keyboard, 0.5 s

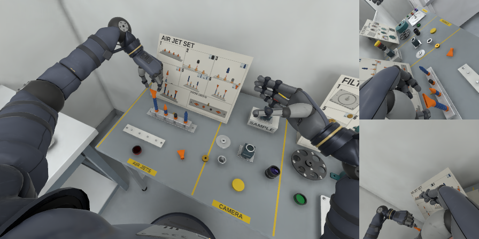R 186 276 268, -94 3 35, 35 6 94, 96, tips 15 -12 123, 21 106 124, 4 106 125, -13 107 122, -28 104 102. L -108 460 494, 0 100 0, -90 0 43, 23, tips 15 -20 124, 15 -73 125, 6 -43 74, -10 -40 66, -21 -39 60. Base. Head 16 54. Camera 1501, 0 81 59, 100 0 0

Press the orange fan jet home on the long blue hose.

L> f22
